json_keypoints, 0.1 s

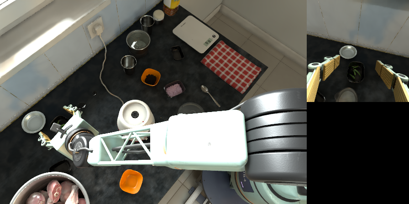R 1003 -229 139, 61 -44 -66, -59 -81 0, 121. Base. Camera 654 7 966, -5 -36 -93, -100 3 4
{"arm": {"points": [929.5, -175.5, 217.8, 1044.2, -172.1, 139.3, 961.0, -285.4, 138.6]}, "base": [0.0, 0.0, 0.000]}

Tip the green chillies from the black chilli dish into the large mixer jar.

{"arm": {"points": [930.1, -176.3, 207.8, 1041.3, -177.7, 129.3, 965.1, -281.3, 128.7]}}
